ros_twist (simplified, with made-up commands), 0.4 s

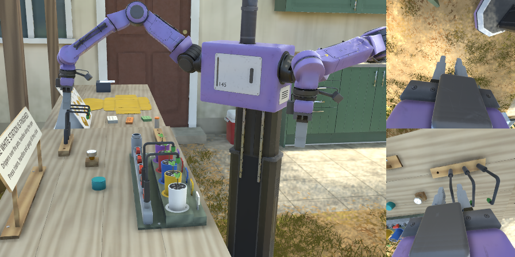R 395 -663 198, 6 -5 -100, -74 -68 -1, 31. L 474 376 259, 0 0 -100, -96 -27 0, 26. Base. Camera 1622 721 626, -82 -50 -28, -53 85 2

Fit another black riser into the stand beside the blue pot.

right_twist: {linear: {x: 0.012, y: -0.013, z: -0.126}, angular: {x: 0.01, y: 0.03, z: -0.02}}
right_gripper: {position: 0.031}
left_twist: {linear: {x: 0.000, y: 0.000, z: 0.000}, angular: {x: 0.00, y: 0.00, z: 0.00}}
left_gripper: {position: 0.026}
cmd_vel: {linear: {x: 0.000, y: 0.000}, angular: {z: 0.000}}
